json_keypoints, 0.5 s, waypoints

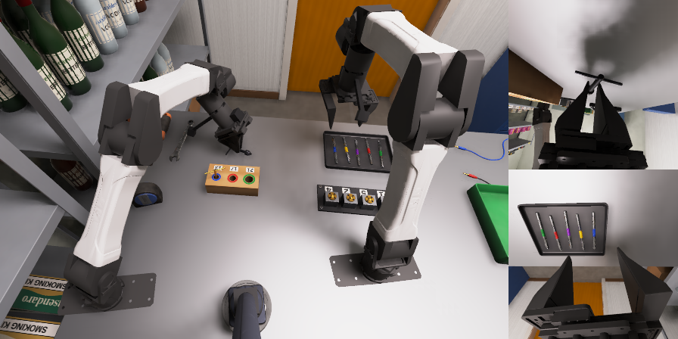R 399 -297 127, 3 -3 -100, 1 100 -3, 75. L 437 -4 14, -29 -54 -79, 90 -43 -4, 15. Camera -88 -7 635, 58 -5 -81, -9 -100 0
{"right": {"points": [396.0, -293.1, 246.9, 398.9, -344.1, 128.3, 399.8, -249.2, 125.6]}, "left": {"points": [472.2, 61.5, 108.5, 452.7, -10.9, 13.3, 421.4, 3.8, 14.7]}}

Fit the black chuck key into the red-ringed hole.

{"right": {"points": [396.0, -292.9, 246.9, 398.9, -343.9, 128.3, 399.8, -249.0, 125.6]}, "left": {"points": [471.8, 64.8, 107.7, 446.3, -5.9, 13.6, 428.2, 2.8, 14.1]}}
